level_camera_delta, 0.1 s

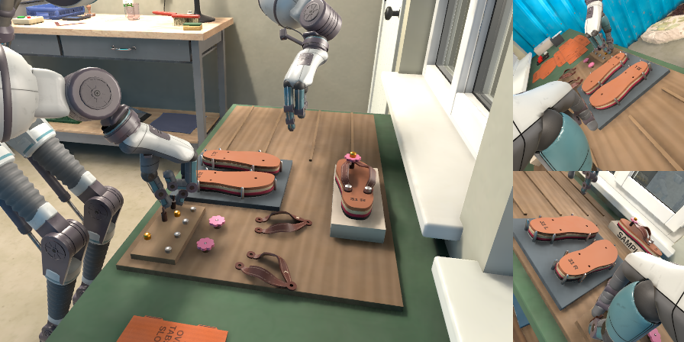R -162 417 674, -1 100 0, 96 1 27, 0, tips 21 45 153, 25 70 155, 8 54 87. L 103 362 979, 1 100 -1, 35 1 93, 47, tips 21 -12 154, 21 -104 155, 9 -54 93. Base. Camera 464, 0 47 88, 100 0 0

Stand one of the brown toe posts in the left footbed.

Rt502512496i501488496m500500496 L500500500500500500501t500500500i501500500m500500500 B500500500
